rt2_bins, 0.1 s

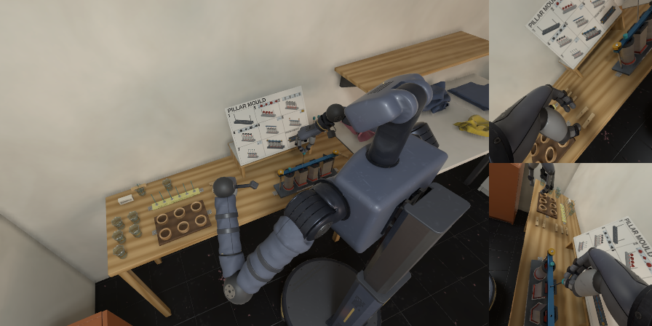R 428 -119 249, 0 0 -100, 67 74 0, 0, tips 15 42 124, 21 53 124, 4 54 125, -10 41 65, -22 40 59. L 429 268 217, 0 0 -100, -87 50 0, 31, tips 16 -24 124, 24 -70 125, 7 -70 125, -10 -40 66, -22 -39 59. Base. Camera -176 536 1097, 60 -34 -72, -56 -83 -8

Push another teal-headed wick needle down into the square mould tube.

0 128 128 120 128 128 128 255 127 128 128 128 128 128 128 126 127 128 128 128 128 128 128 128 128 128 128 128 128 174 128 128 128 128 128 128 128 128 128 128 128 128 128 128 128 128 128 128
